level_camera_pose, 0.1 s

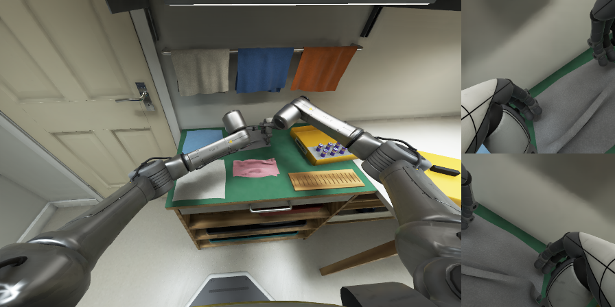R 183 524 636, -6 100 6, -2 -7 100, 69, tips 12 8 134, 25 94 135, 7 94 135, -12 94 132. L 24 528 616, 2 100 8, 9 8 -99, 70, tips 12 -8 134, 25 -94 136, 6 -94 135, -12 -95 131. Base. Head -4 45. Camera 562, 0 72 70, 100 0 0
R546631409494600506498493600069t500500500i500500500m500500500r500500500 L506632404502600508509508401070t500500500i500500500m500500500r500500500 B500500500 E500500

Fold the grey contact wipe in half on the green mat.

R546631412493599510498490599073t500498500i500502500m500502500r500502500 L507633404502599510509510401073t499502500i500498500m500498500r500498500
